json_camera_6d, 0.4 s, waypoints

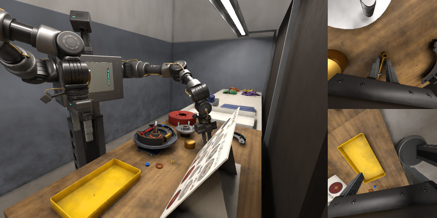R -290 82 551, -1 96 27, -72 -20 67, 110. L 245 182 870, 20 93 32, 95 -26 17, 18. Base. Camera 425, 2 -96 -27
{"right": {"position": [-0.290, 0.082, 0.551], "rotation": [-0.698, 0.186, -0.691, -0.715, -0.202, 0.669], "gripper": 0.110}, "left": {"position": [0.245, 0.182, 0.870], "rotation": [-0.238, -0.270, 0.933, 0.950, -0.264, 0.165], "gripper": 0.018}, "base": [0.000, 0.000, 0.000]}

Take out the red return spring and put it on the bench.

{"right": {"position": [-0.289, 0.082, 0.551], "rotation": [-0.698, 0.186, -0.691, -0.715, -0.202, 0.669], "gripper": 0.110}, "left": {"position": [0.244, 0.169, 0.866], "rotation": [-0.237, -0.270, 0.933, 0.950, -0.263, 0.166], "gripper": 0.016}, "base": [0.000, 0.000, 0.000]}
